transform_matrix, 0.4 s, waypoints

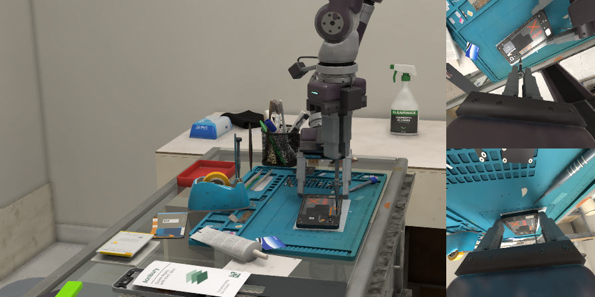R 402 74 25, -8 60 -80, -99 -14 0, 74. L 358 173 137, 0 -1 -100, -61 -79 1, 14. Base. Camera 121 1414 486, 33 -91 -26, -94 -33 -3
right matrix: 0.115 -0.990 -0.083 0.402 -0.791 -0.142 0.595 0.074 -0.601 -0.003 -0.799 0.025; gripper: 0.074
left matrix: 0.791 -0.612 -0.001 0.358 -0.612 -0.791 -0.006 0.173 0.003 0.005 -1.000 0.137; gripper: 0.014
base: 0.000 0.000 0.000

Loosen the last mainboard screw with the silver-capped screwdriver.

right matrix: 0.104 -0.992 -0.076 0.402 -0.793 -0.129 0.595 0.074 -0.600 -0.001 -0.800 0.026; gripper: 0.069
left matrix: 0.202 -0.979 0.002 0.357 -0.979 -0.202 -0.005 0.173 0.005 -0.001 -1.000 0.139; gripper: 0.001
